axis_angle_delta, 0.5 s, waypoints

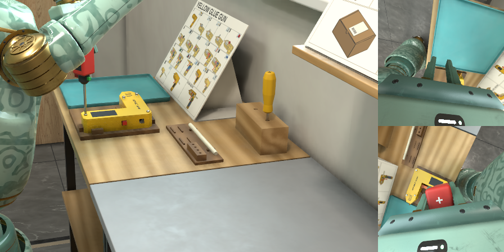R 341 -24 225, 13 -37 -92, -95 -30 -1, 42. L 442 259 161, 0 0 -100, 94 -33 0, 25. Base. Camera -347 -1388 616, 56 75 -36, 81 -59 2

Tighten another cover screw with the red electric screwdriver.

right position: 0.0 0.0 -0.3; rotation: -0.25 0.81 0.53 0.7; gripper: 3.2
left position: 0.1 -0.1 -0.1; rotation: -0.24 0.20 0.95 0.5
base: 0.0 0.0 0.0
